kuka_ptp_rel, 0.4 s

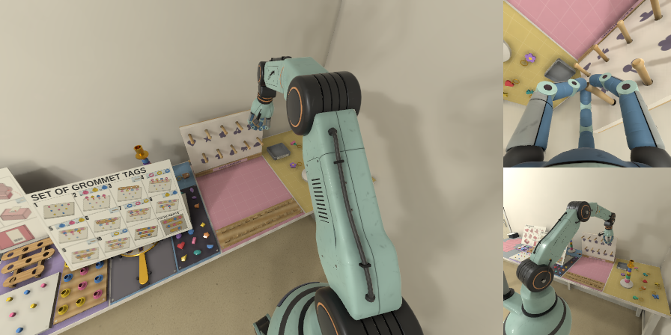R joints 14 41 63 6 58 -34, 665 -150 1072, 24 1 -97, 93 30 23, 8, tips 0 -9 144, 13 5 146, -13 4 145. Torso joints 310. Base. Head -25 47. Camera 42 176 1562, 62 -29 -73, -42 -91 0

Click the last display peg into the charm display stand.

PTP_REL {A1 -0.18, A2 1.93, A3 -3.63, A4 -0.09, A5 1.75, A6 0.11}
GRIP(0.0)
